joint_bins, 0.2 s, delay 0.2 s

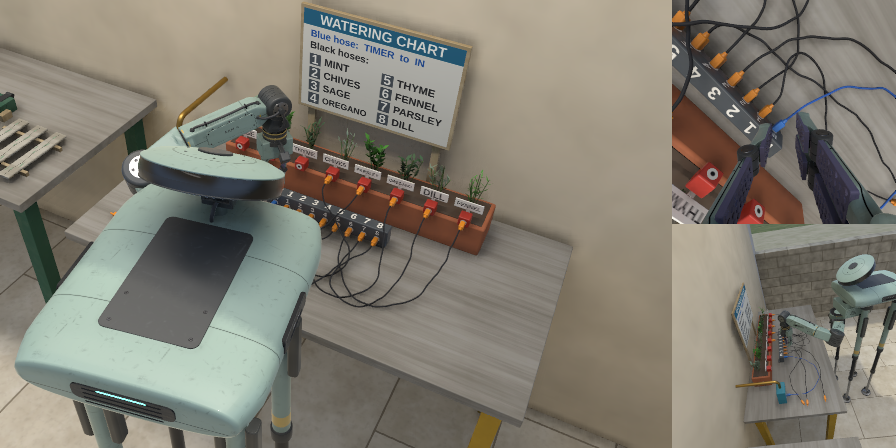R joints -65 108 71 105 -113 -102 -85, 666 61 159, 0 0 -100, -63 78 0, 26. Torso joints 593. Base. Camera -701 -386 1320, 72 14 -67, 25 -97 6

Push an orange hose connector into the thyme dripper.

114 124 133 121 134 128 137 56 128 128 128 128
